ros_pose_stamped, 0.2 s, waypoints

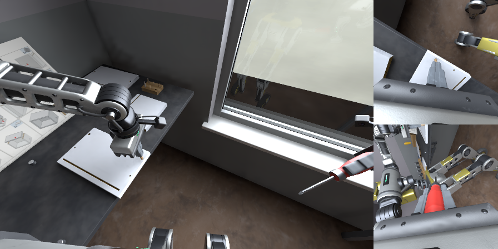R 280 -342 952, -39 85 -34, 19 -29 -94, 27. L 333 175 860, 0 0 -100, -100 2 0, 0. Base. Head 5 50. Camera 116 6 1278, 63 5 -77, 9 -100 0
right_pose: {position: {x: 0.2804, y: -0.3419, z: 0.9521}, orientation: {x: -0.796, y: -0.195, z: 0.107, w: 0.563}}
right_gripper: {position: 0.0267}
left_pose: {position: {x: 0.3335, y: 0.1752, z: 0.8605}, orientation: {x: 0.700, y: -0.714, z: -0.001, w: 0.000}}
left_gripper: {position: 0.0000}
base: {forward: 0.0000, left: 0.0000, turn_left: 0.000}
head: {pan: 0.085, tilt: 0.881}

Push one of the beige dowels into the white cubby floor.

right_pose: {position: {x: 0.2804, y: -0.3418, z: 0.9523}, orientation: {x: -0.796, y: -0.195, z: 0.107, w: 0.563}}
right_gripper: {position: 0.0167}
left_pose: {position: {x: 0.3335, y: 0.1752, z: 0.8485}, orientation: {x: 0.700, y: -0.714, z: 0.000, w: 0.000}}
left_gripper: {position: 0.0003}
